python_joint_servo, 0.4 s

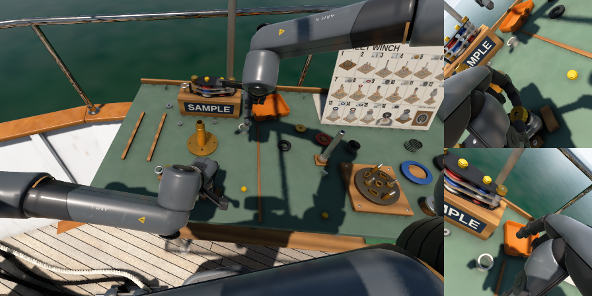R joints 104 66 -110 103 -113 61 -87, 581 -186 164, 0 0 -100, 91 -42 0, 71, tips 17 -13 122, 29 105 124, 6 44 75, -13 40 67. L joints 61 49 -98 134 13 -72 89, 391 -17 62, 1 3 -100, -90 44 0, 8, tips 17 -28 108, 25 -62 109, 6 -45 64, -14 -42 57. Torso joints 715. Base. Head -10 54. Camera 123 -12 610, 58 -10 -81, -17 -99 0
right.servo_j([1.808, 1.149, -1.917, 1.805, -1.977, 1.067, -1.518])
right.gripper.move(0.071)
right.move_thumb(0.017, -0.013, 0.122)
right.move_index(0.029, 0.105, 0.124)
right.move_middle(0.006, 0.044, 0.075)
right.move_ring(-0.013, 0.040, 0.067)
left.servo_j([1.061, 0.851, -1.709, 2.336, 0.232, -1.257, 1.555])
left.gripper.move(0.008)
left.move_thumb(0.017, -0.028, 0.108)
left.move_index(0.025, -0.062, 0.109)
left.move_middle(0.006, -0.045, 0.064)
left.move_ring(-0.014, -0.042, 0.057)
torso.move(0.715)
base.move(0.000, 0.000, 0.000)
head.move(-0.173, 0.942)

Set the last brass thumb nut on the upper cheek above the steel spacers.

right.servo_j([1.808, 1.151, -1.917, 1.807, -1.979, 1.067, -1.518])
right.move_middle(0.006, 0.044, 0.076)
left.servo_j([1.363, 0.989, -1.894, 2.282, 0.568, -0.531, 0.826])
left.gripper.move(0.000)
left.move_thumb(0.020, -0.039, 0.104)
left.move_index(0.024, -0.050, 0.103)
left.move_ring(-0.013, -0.042, 0.057)
